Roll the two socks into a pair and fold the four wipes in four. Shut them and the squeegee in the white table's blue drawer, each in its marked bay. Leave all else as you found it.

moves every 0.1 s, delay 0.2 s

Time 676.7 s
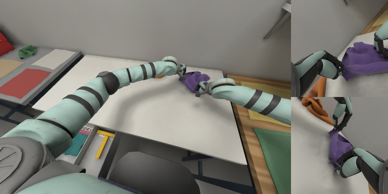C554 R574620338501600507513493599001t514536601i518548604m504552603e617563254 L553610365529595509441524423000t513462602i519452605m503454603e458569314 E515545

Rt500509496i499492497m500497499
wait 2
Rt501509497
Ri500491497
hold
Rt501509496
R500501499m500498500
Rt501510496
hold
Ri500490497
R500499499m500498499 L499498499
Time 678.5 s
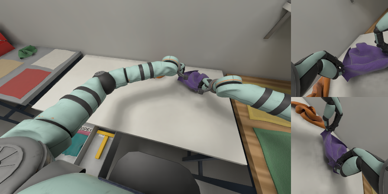C555 R574611337497599514517486598000t514536602i518548605m503547603e619560252 L549605361527596512452524416000t513462602i519452605m503454603e454569315 E515545

R500463499508504504500 L484475489500487500500
R499464499507502503500 L483474490501490500500
R498464499505500503500 L483472492502494500500
R496463499504499503500 L483470492502498500500
R495464499504499503500 L482469493503500500500
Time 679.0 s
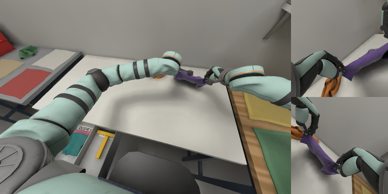C554 R574591338492596528525474593000t514537602i518548605m503547603e622553249 L540592356524595520474526407000t514462602i519452605m503454603e449566317 E515545

R494465499504499503500 L482469494503500500500
R493464499504499502500 L482467494503500500500e486484504
R493464500504499502500 L482465495503500500500e486482504
R491465500504499502500 L482464496503499500500e487482503
R490465500504499502500 L482463496503499500500
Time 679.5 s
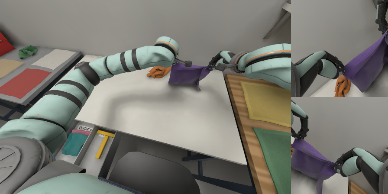C555 R570572338486592536525469592000t514537602i518548605m503547603e623545248 L532574352525593525475531409000t515462602i519452605m503454603e442560318 E515545

R489465500504499503500e496486505 L482461496503500500500
R488467500503499503500 L483462497503500500500
R491474500503500502500 L486469498
R494482500502500501500 L490477500501500500500
R497491500 L494487500501500500500
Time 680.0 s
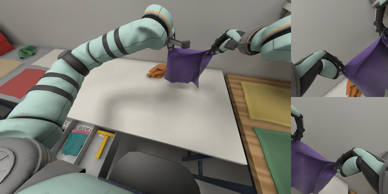C555 R563554339480589541524464590000t514537602i518548605m503546603e622538250 L524555350526592530475537410000t515462602i519451606m503454603e436549319 E515545

R500496500
hold
hold
hold
hold
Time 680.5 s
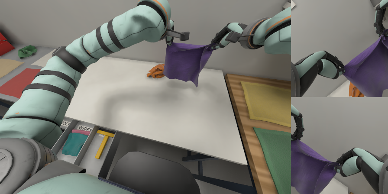C555 R562550339479588542525463589000t514537602i518548605m503546603e620536251 L522550350526591531475537411000t515462602i519451606m503454603e435546319 E515545

hold
hold
hold
hold
hold
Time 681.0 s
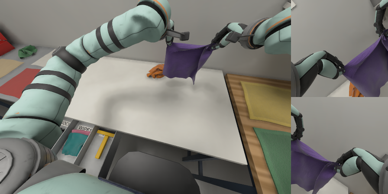C555 R562550339479588542525463589000t514537602i518548605m503546603e620536251 L522550350526591531475537411000t515462602i519451606m503454603e435546319 E515545

hold
hold
hold
hold
hold
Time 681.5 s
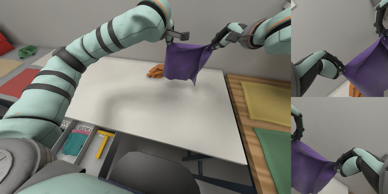C555 R562550339479588542525463589000t514537602i518548605m503546603e620536251 L522550350526591531475537411000t515462602i519451606m503454603e435546319 E515545

hold
hold
hold
hold
hold
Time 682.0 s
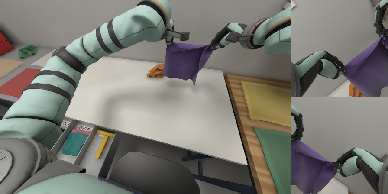C555 R562550339479588542525463589000t514537602i518548605m503546603e620536251 L522550350526591531475537411000t515462602i519451606m503454603e435546319 E515545

hold
hold
hold
hold
hold
